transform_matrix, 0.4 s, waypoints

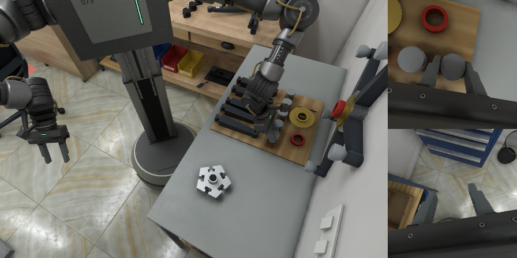R 413 -333 173, 55 -13 -82, -23 -97 0, 56. L 487 480 65, 37 40 -84, 73 -68 0, 40. Camera 896 90 884, -54 9 -83, 25 97 -7
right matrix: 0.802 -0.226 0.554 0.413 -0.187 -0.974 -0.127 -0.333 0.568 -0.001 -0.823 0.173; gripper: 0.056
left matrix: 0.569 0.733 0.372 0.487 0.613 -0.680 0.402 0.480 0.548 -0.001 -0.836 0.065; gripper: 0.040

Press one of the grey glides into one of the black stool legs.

right matrix: 0.801 -0.226 0.554 0.412 -0.187 -0.974 -0.127 -0.333 0.568 -0.002 -0.823 0.173
left matrix: 0.568 0.735 0.370 0.470 0.614 -0.678 0.404 0.461 0.548 -0.002 -0.836 0.099; gripper: 0.028
